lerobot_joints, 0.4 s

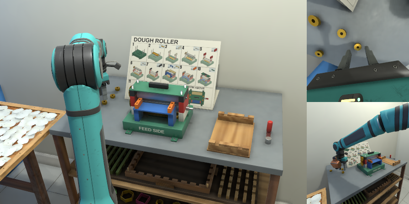R joints -5 8 102 0 69 -110, 722 61 48, 0 0 -100, -90 -43 0, 42. Base. Camera -545 -185 737, 86 1 -50, -2 -100 -5
{"j1.pos": -5.3, "j2.pos": 8.3, "j3.pos": 102.0, "j4.pos": -0.2, "j5.pos": 69.4, "j6.pos": -109.8, "grip.pos": 38, "forward.pos": 0.0, "left.pos": 0.0, "turn_left.pos": 0.0}

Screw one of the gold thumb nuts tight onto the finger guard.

{"j1.pos": -5.3, "j2.pos": 8.9, "j3.pos": 103.5, "j4.pos": 0.1, "j5.pos": 67.4, "j6.pos": -110.0, "grip.pos": 38, "forward.pos": 0.0, "left.pos": 0.0, "turn_left.pos": 0.0}
